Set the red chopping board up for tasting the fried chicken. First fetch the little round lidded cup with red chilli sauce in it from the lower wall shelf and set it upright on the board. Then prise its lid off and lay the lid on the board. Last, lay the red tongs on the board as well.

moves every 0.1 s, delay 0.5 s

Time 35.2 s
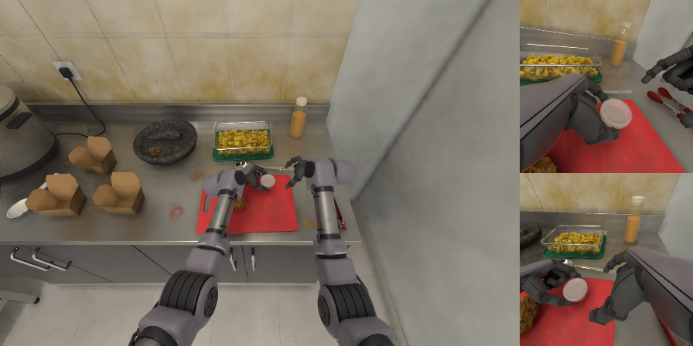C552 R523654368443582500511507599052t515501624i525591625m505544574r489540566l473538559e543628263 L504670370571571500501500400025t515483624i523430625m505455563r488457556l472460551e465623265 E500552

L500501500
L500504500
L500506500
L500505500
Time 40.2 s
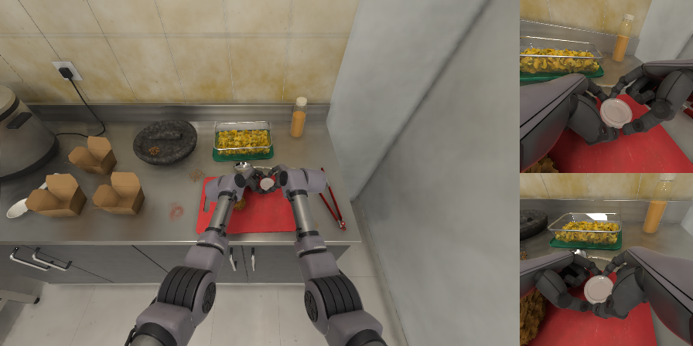C552 R509669369443582500510507599034t514512625i523578626m505544567r489540559l473538555e536625264 L503674370571571501501500400025t515483624i523430626m505455563r488457556l472460551e464621266 E500552

R500494500
R501491500500500500500
R502489500503500500500 L500501499t503485498i499514496
R503488499504500500500 Lt502491499i499509498
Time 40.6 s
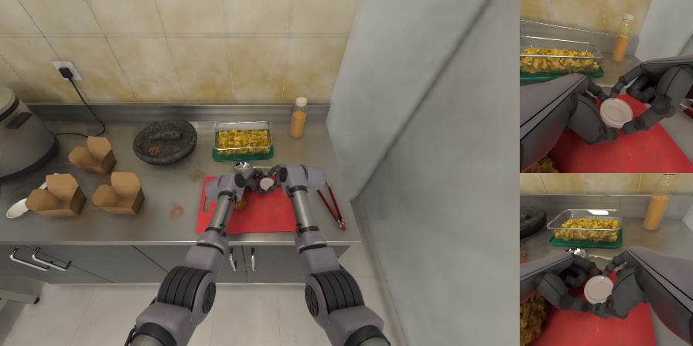C552 R509669369443582494510514598034t514512625i523578626m505544564r488541557l473539552e536622266 L504674370571571501501500400025t515483624i522430626m505455563r488457556l472460551e464621266 E500552

R503489499505500500500 Lt502493499i499508498
R502490499505500500500
R501494499 Lr500500501
R501498500501500500500 Lm500500501l500500501
